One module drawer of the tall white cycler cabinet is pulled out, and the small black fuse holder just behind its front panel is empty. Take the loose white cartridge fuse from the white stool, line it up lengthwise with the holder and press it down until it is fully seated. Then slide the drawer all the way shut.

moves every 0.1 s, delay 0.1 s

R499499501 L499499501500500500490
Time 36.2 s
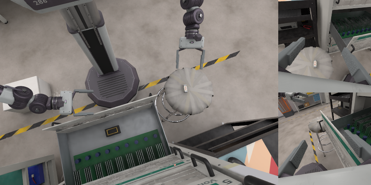C575 R444695291596528508509499400104e339622300 L565682331498544410402518512104e566591416

R497494500 L501502501502499500500
R493487499 L504506501504498501481
R488478497 L506510500507497502500
R484470496 L507513500510496502484
R481463495 L507514501512495502500
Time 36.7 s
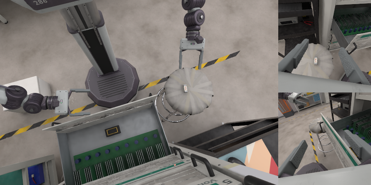C575 R439686290596528508508499400104e332615299 L567686331500553415401515509079e567590414

R480459494 L507514502513494503480
R481461495 L507514502514494504500
R483466496 L508514502514494504481
R488474497 L508514503514494505500
R491482498 L508514503514493505490
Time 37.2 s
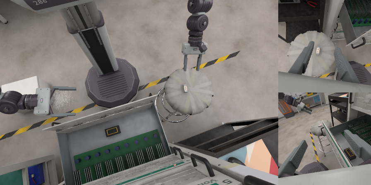C575 R430667287596528508509499400104e321600301 L572694332504572431400506500046e570586410

R495489499 L507513503513494504500
L506512503511495504500
R499499501 L505509502509497503500
L505507501506498502500
L503505501504498502500
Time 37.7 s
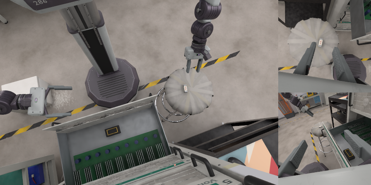C575 R429664287596528508509499400104e319598302 L576701332504584446400501493044e570588407

hold
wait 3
L499499501
R498499502
L498499502
hold
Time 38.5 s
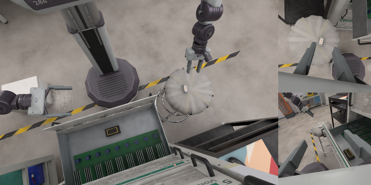C575 R429664287596528508509499400104e319597302 L576701333504585447400500492044e570588407

L499499501
hold
R500501500
R500505500e501505498 L499504501e500506500
R499511501e501512498 L499511501e500513500
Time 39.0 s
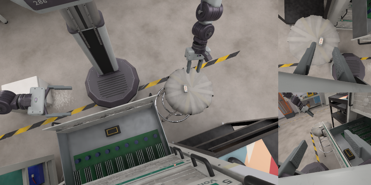C575 R429666287596528508509499400104e320598302 L576702333504585447400500492044e570589407

R499518501e500519499 L499519501e500520500
R499524500e501524500 L500524500e499526500
R499527500e502526499 L499527500e498529501
R499525501e502524499 L499524500e499526500
R499522501e501523500 L499521501e500523500
